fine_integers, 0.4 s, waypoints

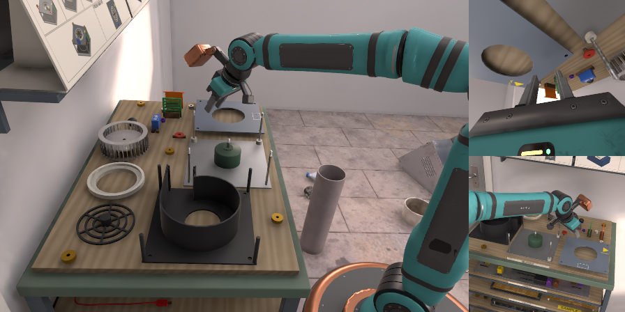R 638 -360 96, 42 -28 -86, 55 84 -1, 34. Camera 529 585 560, 3 -83 -56, -99 -8 7
63845,-35992,9636,7466,25236,-2131,3410

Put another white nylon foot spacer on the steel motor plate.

69439,-45676,8266,875,25531,-192,3409
